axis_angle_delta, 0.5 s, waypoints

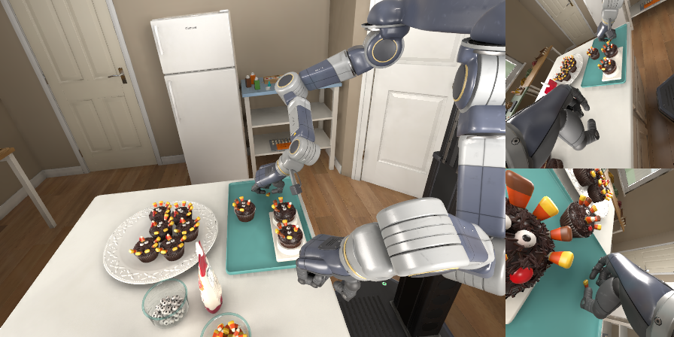R 456 -111 14, -5 -41 -91, 99 -13 0, 9, tips 18 30 106, 18 64 108, 7 44 74, -10 40 66, -22 39 59. L 391 353 147, 1 0 -100, -58 81 0, 9, tips 18 -30 106, 18 -65 108, 7 -43 74, -10 -40 66, -22 -39 59. Base. Camera 495 651 575, 1 -86 -52, -99 5 -10

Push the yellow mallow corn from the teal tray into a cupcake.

right position: 0.3 0.1 -0.9; rotation: 0.39 0.64 0.66 0.6; gripper: 0.0; thumb: 0.0 0.5 0.0; index: 0.1 -0.7 0.0; middle: 0.0 0.0 0.0; ring: 0.0 -0.1 -0.2; little: 0.1 -0.1 0.0
left position: 0.0 0.0 0.0; thumb: 0.0 0.0 0.0; index: 0.0 0.0 0.0; middle: 0.0 0.0 0.0; ring: 0.0 0.0 0.0; little: 0.1 0.0 0.0
base: 0.0 0.0 0.0
